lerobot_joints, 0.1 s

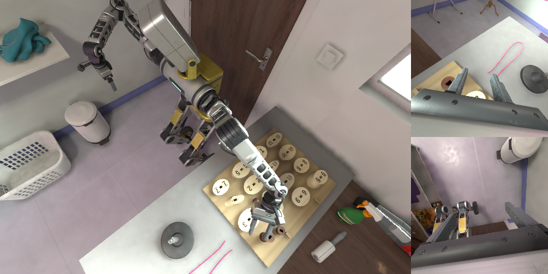R joints -11 112 19 124 -68 84 -142, 327 -332 962, 0 0 -100, 0 -100 0, 110. L joints 146 33 99 98 100 55 -113, 258 713 967, 63 41 -66, 55 -83 1, 51. Torso joints 327. Base. Camera 477 542 1827, -35 -30 -89, -75 66 8
{"right_j1.pos": -10.8, "right_j2.pos": 111.9, "right_j3.pos": 19.3, "right_j4.pos": 123.7, "right_j5.pos": -67.9, "right_j6.pos": 84.1, "right_j7.pos": -141.6, "right_grip.pos": 100, "left_j1.pos": 145.8, "left_j2.pos": 33.2, "left_j3.pos": 99.2, "left_j4.pos": 98.1, "left_j5.pos": 99.8, "left_j6.pos": 55.2, "left_j7.pos": -113.3, "left_grip.pos": 47, "t1.pos": 326.7, "forward.pos": 0.0, "left.pos": 0.0, "turn_left.pos": 0.0}

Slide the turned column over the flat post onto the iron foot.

{"right_j1.pos": -10.8, "right_j2.pos": 112.0, "right_j3.pos": 19.2, "right_j4.pos": 123.7, "right_j5.pos": -67.9, "right_j6.pos": 84.2, "right_j7.pos": -141.6, "right_grip.pos": 100, "left_j1.pos": 143.6, "left_j2.pos": 39.0, "left_j3.pos": 96.6, "left_j4.pos": 91.2, "left_j5.pos": 98.6, "left_j6.pos": 53.3, "left_j7.pos": -106.6, "left_grip.pos": 51, "t1.pos": 326.8, "forward.pos": 0.2, "left.pos": 0.0, "turn_left.pos": 0.0}
